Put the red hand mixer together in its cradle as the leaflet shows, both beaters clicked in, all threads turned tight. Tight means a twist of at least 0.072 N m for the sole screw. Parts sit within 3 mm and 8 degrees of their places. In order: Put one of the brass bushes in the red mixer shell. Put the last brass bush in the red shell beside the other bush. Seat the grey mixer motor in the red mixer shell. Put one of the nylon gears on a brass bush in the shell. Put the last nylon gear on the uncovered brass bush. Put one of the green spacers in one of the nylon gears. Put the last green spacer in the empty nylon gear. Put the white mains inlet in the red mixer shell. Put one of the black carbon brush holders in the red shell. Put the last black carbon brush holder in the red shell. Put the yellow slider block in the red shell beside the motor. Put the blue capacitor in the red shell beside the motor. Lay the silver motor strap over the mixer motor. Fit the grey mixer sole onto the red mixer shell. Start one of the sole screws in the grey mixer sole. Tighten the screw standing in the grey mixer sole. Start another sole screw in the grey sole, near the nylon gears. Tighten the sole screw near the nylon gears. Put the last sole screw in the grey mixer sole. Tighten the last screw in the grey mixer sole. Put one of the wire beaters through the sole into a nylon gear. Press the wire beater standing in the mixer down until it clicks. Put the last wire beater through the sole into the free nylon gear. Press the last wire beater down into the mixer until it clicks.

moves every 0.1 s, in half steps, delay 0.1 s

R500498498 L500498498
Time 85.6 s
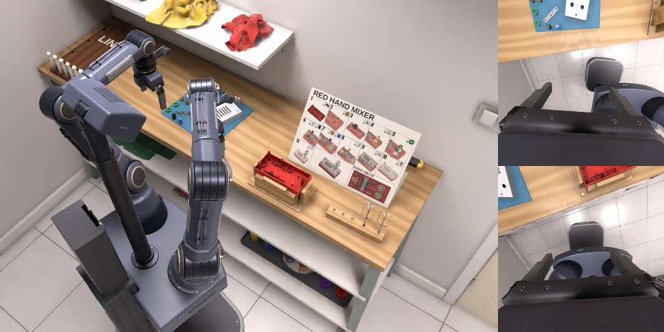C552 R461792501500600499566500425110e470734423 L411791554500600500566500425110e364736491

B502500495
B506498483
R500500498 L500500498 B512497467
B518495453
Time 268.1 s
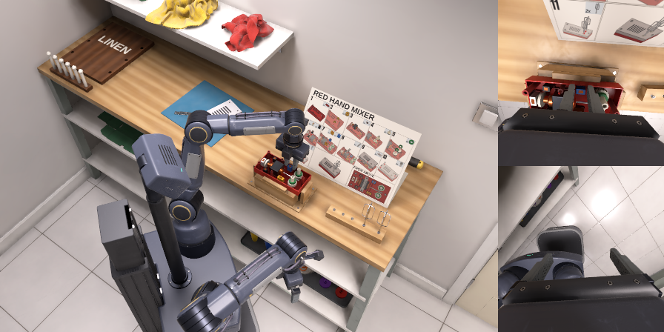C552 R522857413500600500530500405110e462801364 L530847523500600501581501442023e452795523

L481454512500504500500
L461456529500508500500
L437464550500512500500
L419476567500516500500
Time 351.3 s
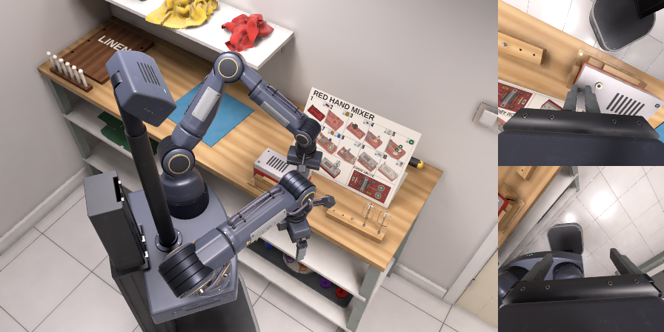C552 R522787413500600500530500405110e462731363 L539841505500600500400500507014e479744539

L498498500500384500500
L498498500500384498500
L498498502500382500500
L498498500500384500500
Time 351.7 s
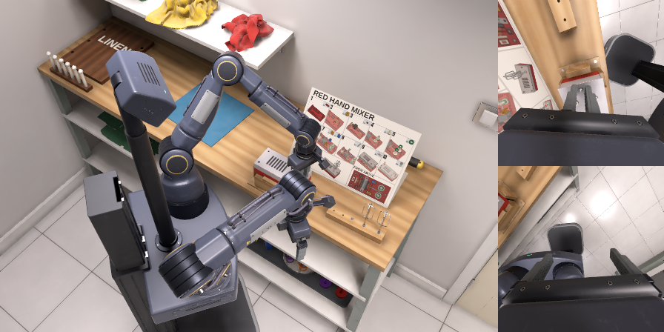C552 R522787413500600500530500405110e462731363 L539841505500600500431500428014e478740532

L498500500500382500500
L498500500500384500500
L498498500500384500500
L498498500500386500500e499490475
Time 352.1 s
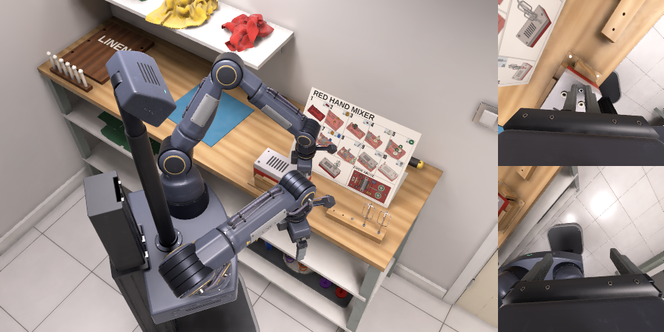C552 R522787413500600500530500405110e462731363 L539841505500600500511500401014e478737525

L498498502500382498500
L498500502500384500500
L498498500500384500500
L498498500500384500500
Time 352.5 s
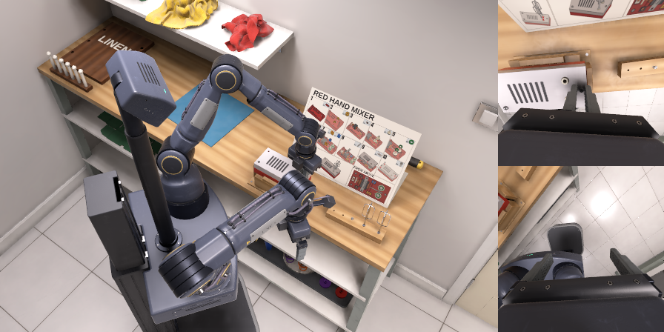C552 R522787413500600500530500405110e462731363 L539841505500600500584500446014e478735518

L498498500500384500500
L498500502500384500500
L498500502500384500500
L496498499500386500500
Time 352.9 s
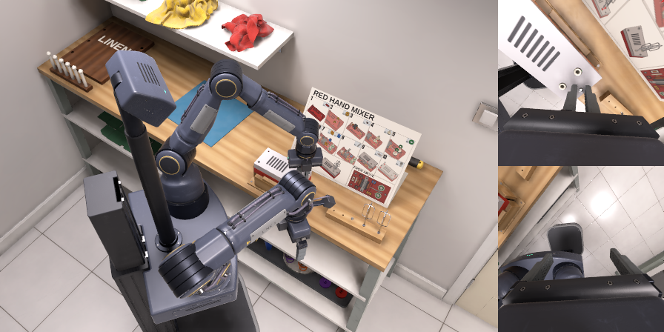C552 R522787413500600500530500405110e462731363 L539841505500600500595500530014e478734510

L496498499502388498486
L498500500502424498500e500498478
L498500500500470500500
hold
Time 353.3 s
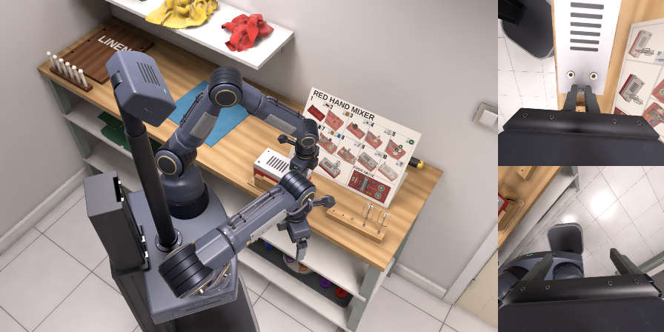C552 R522787413500600500530500405110e462731363 L539841505500600500556500583013e478733505

L498498502
hold
hold
hold
L498498502500548500500
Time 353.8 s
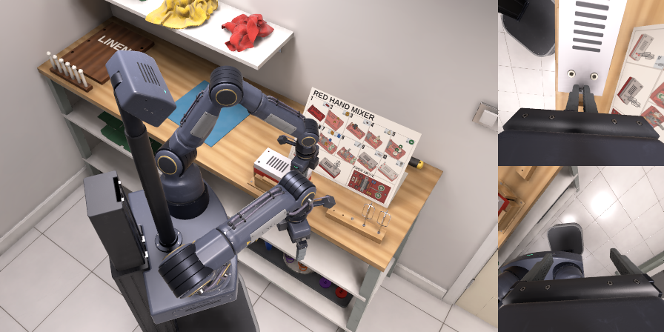C552 R522787413500600500530500405110e462731363 L539841505500600500556500583008e478733505

L498498502500598500500
L498498502500616500500
L496498501500614500500
L496498501500616500500
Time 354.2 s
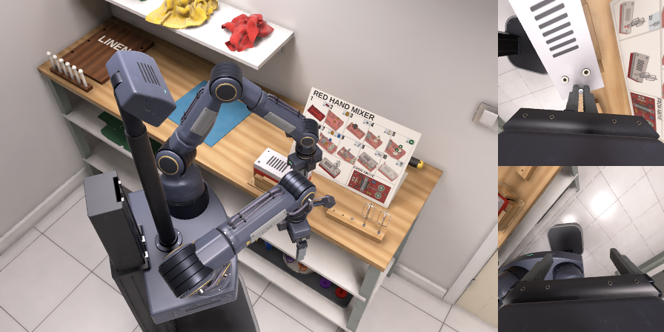C552 R522787413500600500530500405110e462731363 L539841505500600500596500529008e477734512

L496498501500618500500
L496498501500614502500
L496498501500618502500
L496498501500616500500
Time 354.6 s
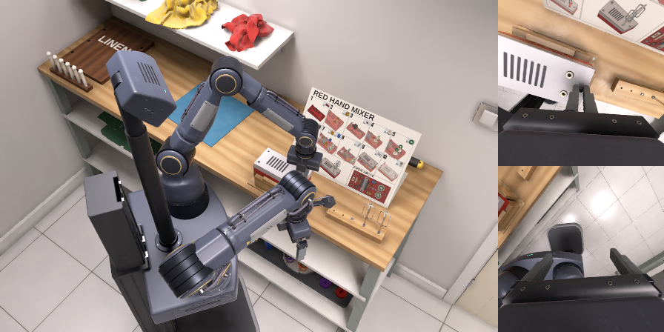C552 R522787413500600500530500405110e462731363 L539841505500600500584500445008e478735520

L496498501500618500500
L496498501500616502500
L496498501500616502500
L496498501500618500500
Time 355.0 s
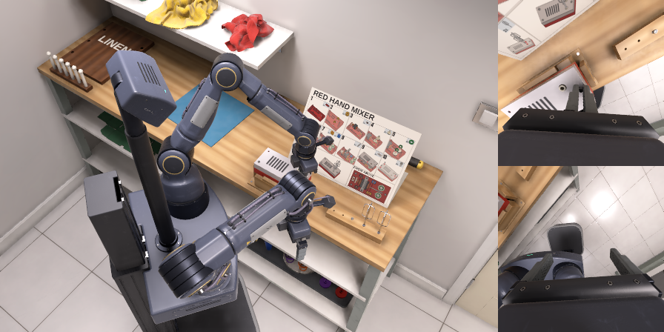C552 R522787413500600500530500405110e462731363 L539841505500600500522500402008e478737526

L496498501500616500500
L496498501500616500500e505520536
L496498501502616500500
L496498501502618500500
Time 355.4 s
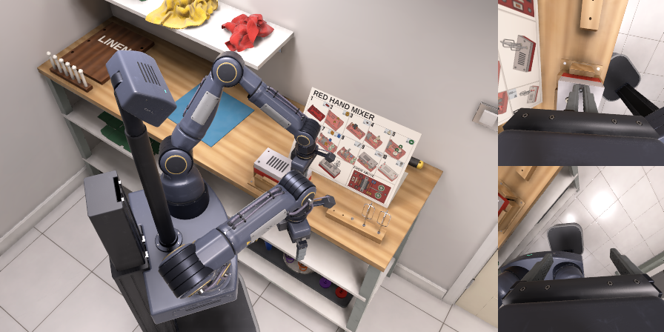C552 R522787413500600500530500405110e462731363 L539841505501600500431500427008e478741534

L496498501500618502500
L496498501500616502500
L496498501500610500500
L496498499500584500500
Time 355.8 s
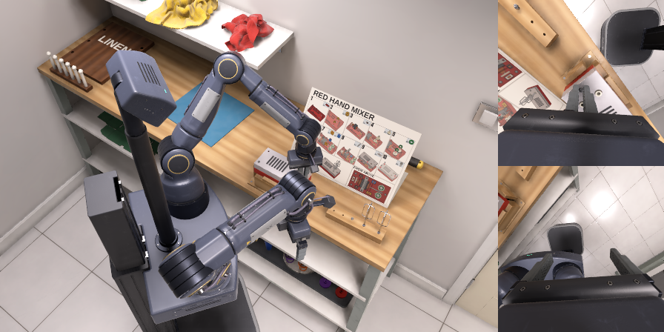C552 R522787413500600500530500405110e462731363 L539841505500600500400500507008e479745540

L496498499500556500500
L496498501500540500500
L496498501500538500500
L496498501500538500500
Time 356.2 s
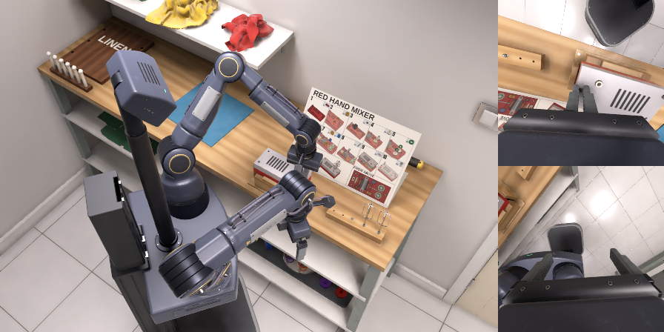C552 R522787413500600500530500405110e462731363 L539841505500600500412500548008e479747542

L496498499500544500500
L496498499500570500500
L496498501500598500500e505526526
L498498502500614500500
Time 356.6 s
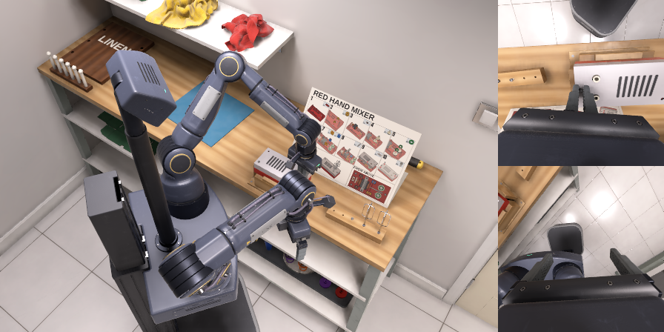C552 R522787413500600500530500405110e462731363 L539841505500600500442500582008e480750546

L498498502500608500500
L496498499500568500500
hold
hold
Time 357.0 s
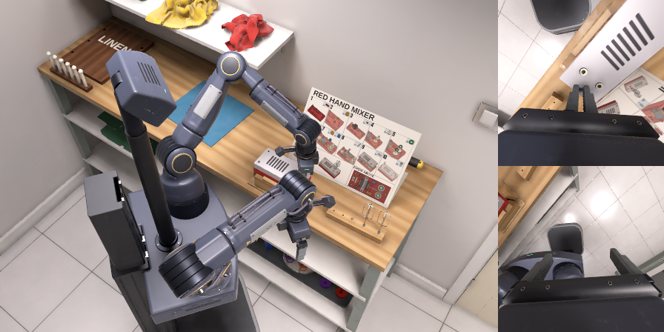C552 R522787413500600500530500405110e462731363 L539841505500600500501500600008e480754549

L498498502500500500500
hold
L498496502500500500510
L496496499500500500506
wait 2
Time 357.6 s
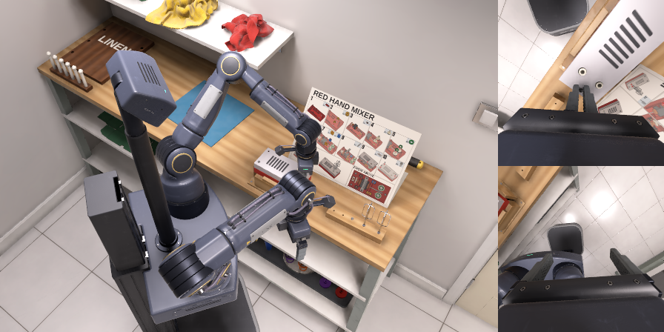C552 R522787413500600500530500405110e462731363 L539841505500600500502500600009e480754549

L498498500500492500500
L498500500500450500500
L498498500500406500500
L498498500500386500500
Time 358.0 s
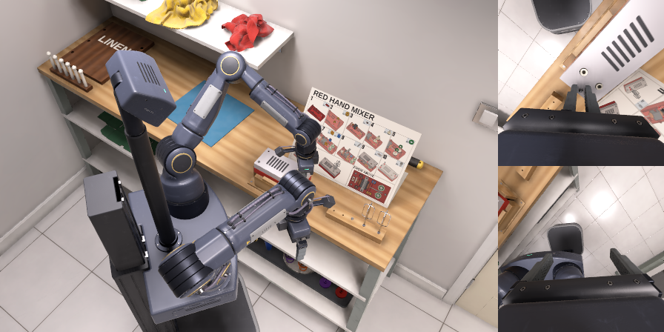C552 R522787413500600500530500405110e462731363 L539841505500600500477500597014e480751547

L498498500500384500500
L498498500500386500500e498482479
L498498502500382500500
L498498502500384500500
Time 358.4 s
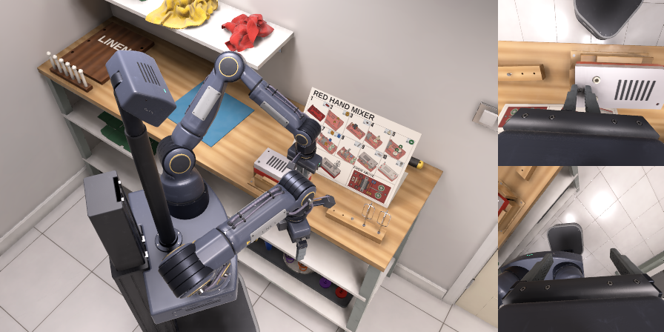C552 R522787413500600500530500405110e462731363 L539841505500600500416500554014e479748543

L498498500500382500500
L498498500500384500500
L498498500500384500500
L498498500500386500500
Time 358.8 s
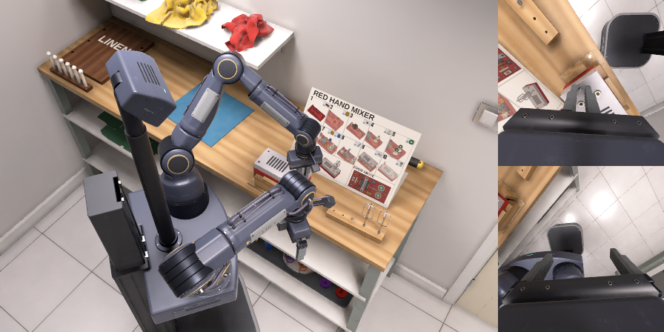C552 R522787413500600500530500405110e462731363 L539841505500600500409500459014e478742535

L498498500500384500500
L498500500500384500500
L498500500500386500500
L498498500500382500500e499490473
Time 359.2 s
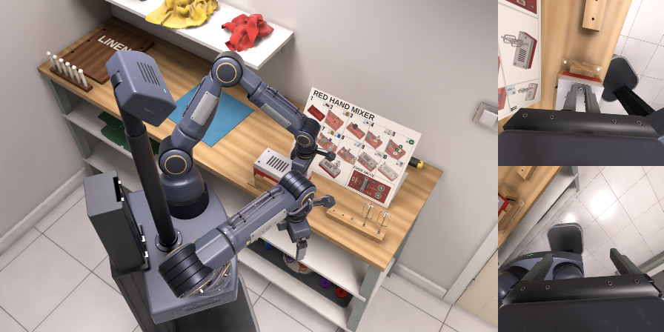C552 R522787413500600500530500405110e462731363 L539841505500600500473500404014e478738528

L498498502500384500500
L498498502500384500500
L498498500500386500500
L498498500500384500500
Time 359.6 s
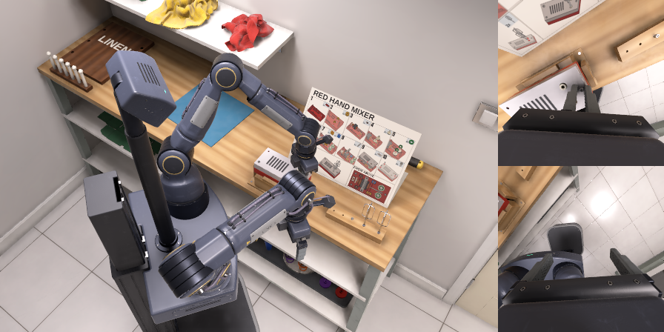C552 R522787413500600500530500405110e462731363 L539841505500600500556500417014e477736522

L498500500500382500500
L498500500500386500500
L498498502500384500500
L498498502500384500500
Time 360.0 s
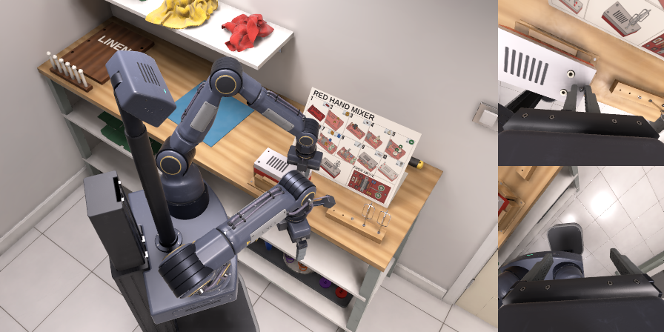C552 R522787413500600500530500405110e462731363 L539841505500600500598500481014e477734516

L498498500500384500500
L496500499500384500500e501496465
L498500502502392500486
L498498502502432500500
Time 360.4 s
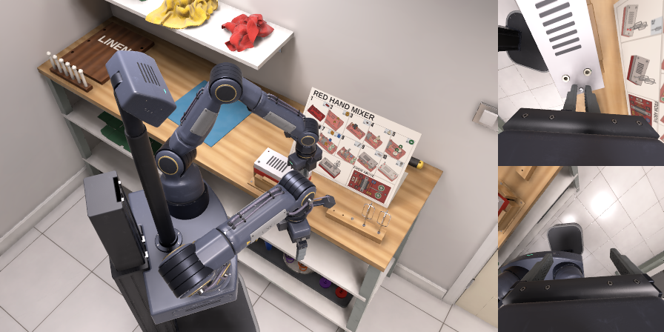C552 R522787413500600500530500405110e462731363 L539841505500600500571500571014e478733506

L498498500500478498500
hold
hold
hold
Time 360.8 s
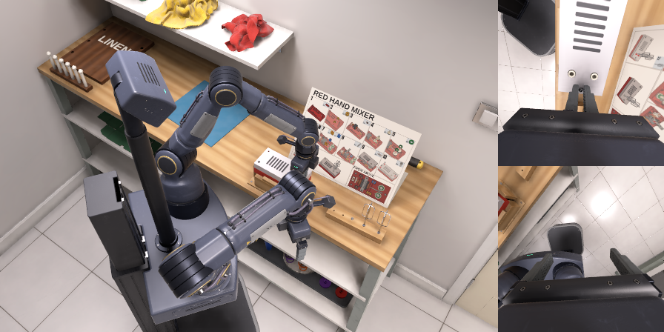C552 R522787413500600500530500405110e462731363 L539841505500600500555500583008e477733505

hold
hold
L498498502500548500500
L498498502500598500500
L498498502500614500500
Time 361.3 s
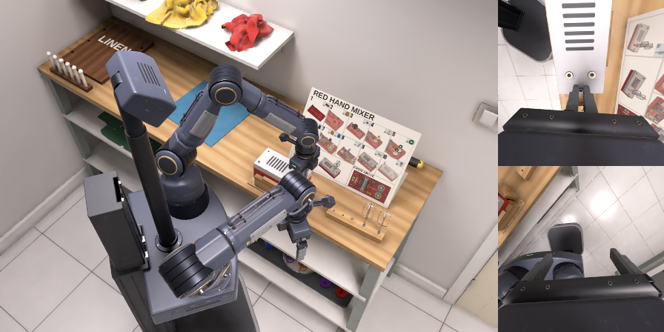C552 R522787413500600500530500405110e462731363 L539841505500600500582500558008e477733508

L498498502500614500500
L498498500500616500500
L496498499500618502500
L496498499500616502500
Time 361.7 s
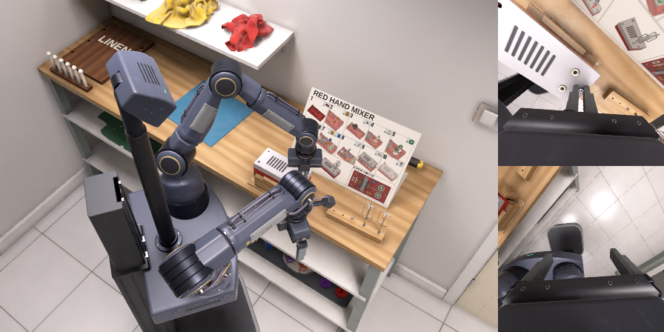C552 R522787413500600500530500405110e462731363 L539841505500600500597500475008e477734516

L496498501500616500500e502512541
L496498501500618500500
L496498501500614502500
L496498501500614502500
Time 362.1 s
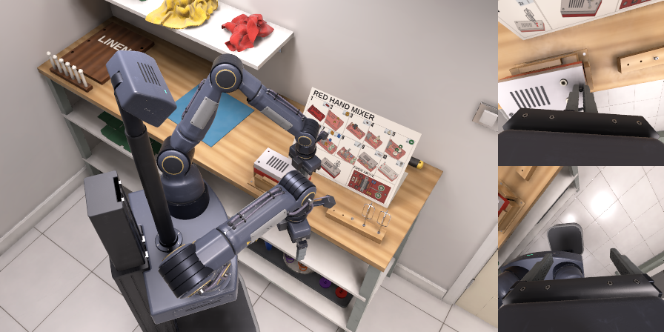C552 R522787413500600500530500405110e462731363 L539841505500600500543500410008e477737524

L496498501500612500500
L496498501500582500500
L496498501500554502500
L496498501500542502500
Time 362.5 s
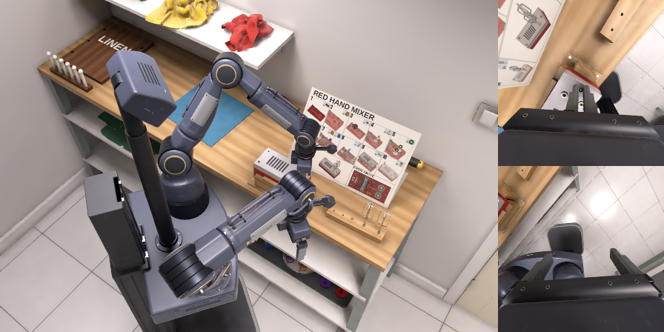C552 R522787413500600500530500405110e462731363 L539841505500600500480500402008e478739529

L496498501500538500500
L496498501500538500500
L496498501500544500500
L496498501500570502500
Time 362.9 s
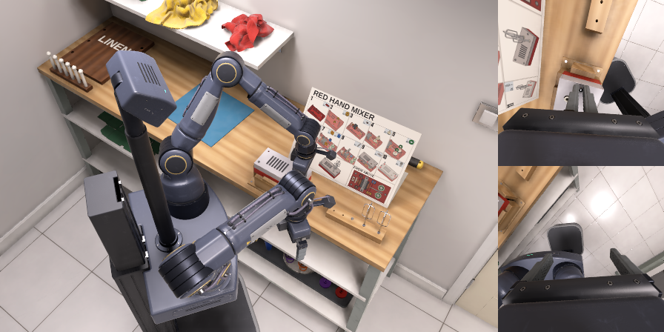C552 R522787413500600500530500405110e462731363 L539841505501600500451500413008e478740532

L496498501502598502500
L496498501500610500500
L496498501500616500500
L496498501500616500500e505522534
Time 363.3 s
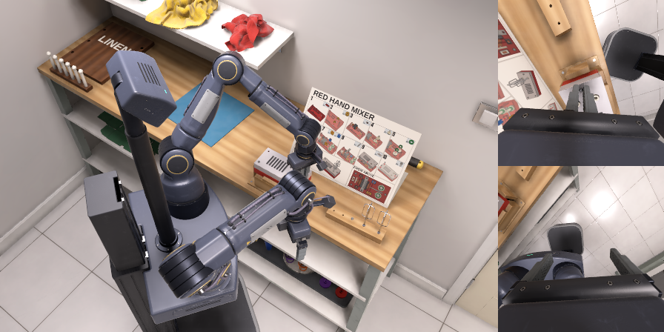C552 R522787413500600500530500405110e462731363 L539841505500600500403500475008e478743537

L496498501500616500500
L496498501500616500500
L496498501500614500500
L498498502500616500500
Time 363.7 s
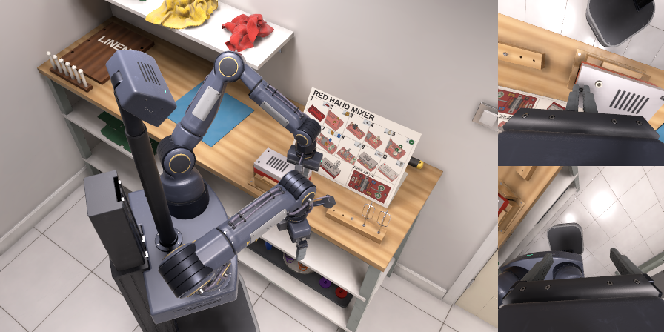C552 R522787413500600500530500405110e462731363 L539841505500600500419500558008e479748544

L498498502500616500500
L498498502500616500500
L496498499500608500500
L496498499500568500500e505520515
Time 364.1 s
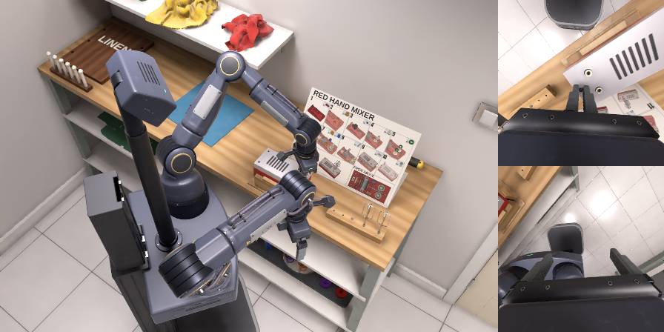C552 R522787413500600500530500405110e462731363 L539841505500600500490500600008e480753548

L496498499500524500500
hold
L498498500500500500500
L498498500500500500510
L498498500500500500506
hold
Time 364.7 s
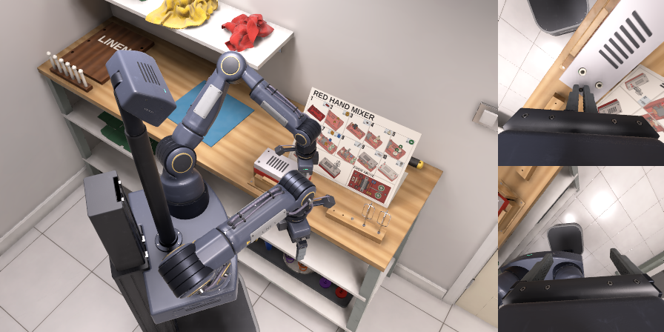C552 R522787413500600500530500405110e462731363 L539841505500600500501500600008e480754549

hold
L498498500500492500500
L498498500500450500500
L498498500500408500500
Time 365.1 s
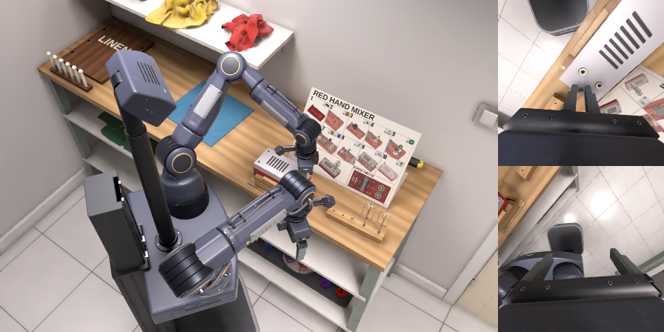C552 R522787413500600500530500405110e462731363 L539841505500600500494500600014e480753548

L498498502500388500500
L498498502500384500500
L498498500500382500500
L498498500500382500500
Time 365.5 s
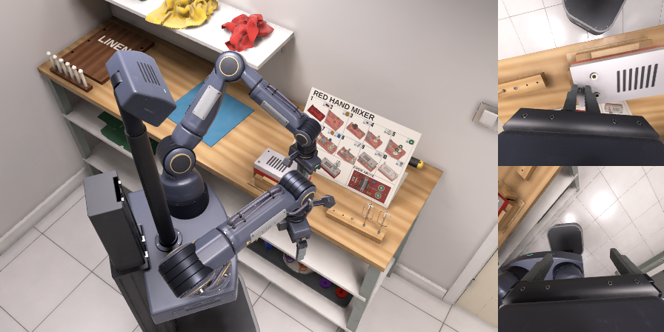C552 R522787413500600500530500405110e462731363 L539841505500600500422500562014e479747543

L498500500500386500500e499484477
L498500502502384500500
L498498502502386500500
L498498500500384500500
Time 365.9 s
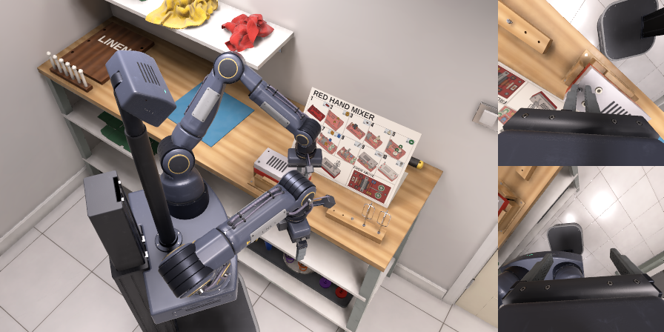C552 R522787413500600500530500405110e462731363 L539841505500600500402500480014e479743537

L498498500500386500500
L498498500500384500500
L498498500500384498500
L496500499500382500500
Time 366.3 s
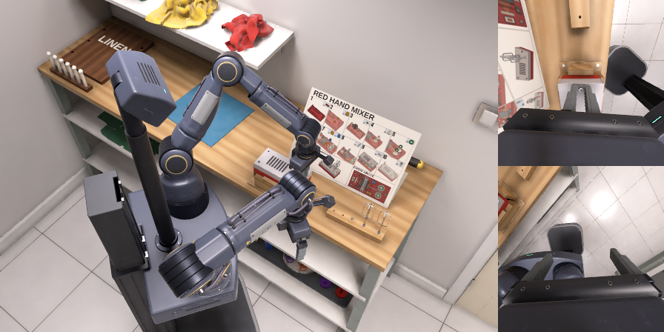C552 R522787413500600500530500405110e462731363 L539841505500600500453500412014e478739530

L496498499500384500500e499490477
L498498500500386500500
L498500502500384500500
L498498502500386500500
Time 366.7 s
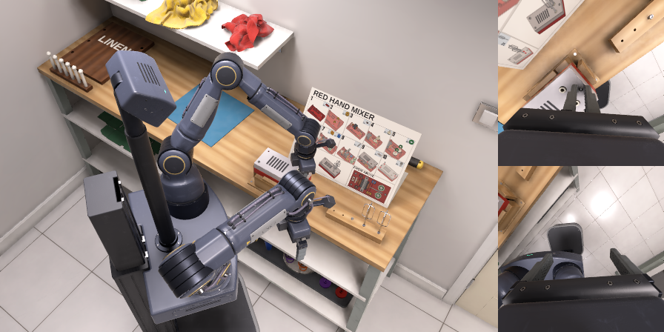C552 R522787413500600500530500405110e462731363 L539841505500600500538500408014e478737524

L498498500500386498500
L498498500500384498500
L498498500500386500500
L498498500500386500500
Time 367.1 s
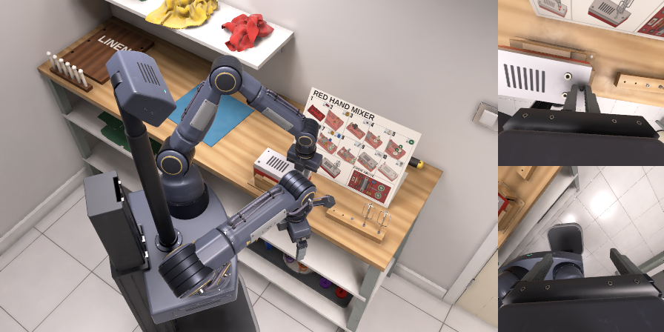C552 R522787413500600500530500405110e462731363 L539841505500600500595500470014e477734516

L498500502500386500500
L498500502500386500500
L498500500500384500500
L498498500500392500486
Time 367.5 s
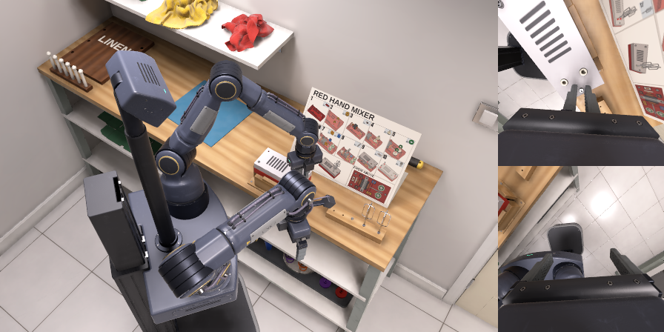C552 R522787413500600500530500405110e462731363 L539841505500600500584500554014e478733508

L498498502500434500500
L498498502500476498500
hold
L498498500500500500500
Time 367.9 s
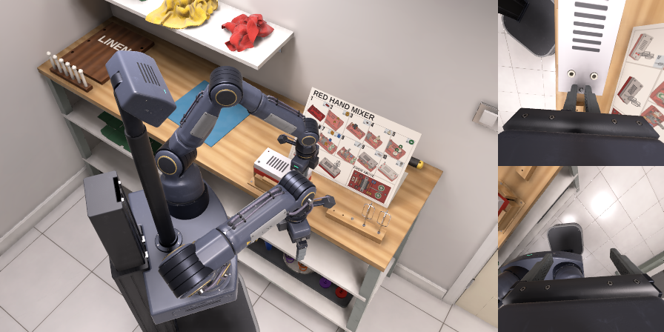C552 R522787413500600500530500405110e462731363 L539841505500600500556500583009e477733505

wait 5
L498500498
hold
hold
L498500500500548500500
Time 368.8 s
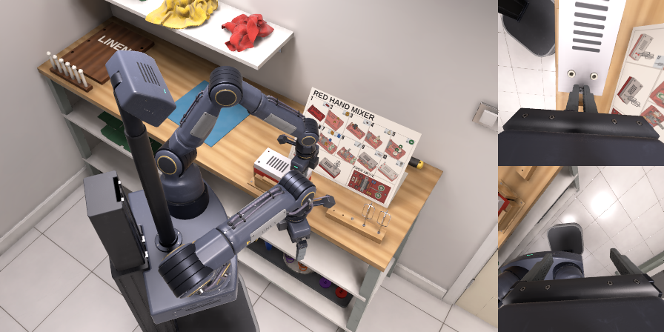C552 R522787413500600500530500405110e462731363 L539841505500600500556500583008e478733505

L498500500500598500500e500502541
L498500500500614500500
L498500500498610500500
L498500500498582500500
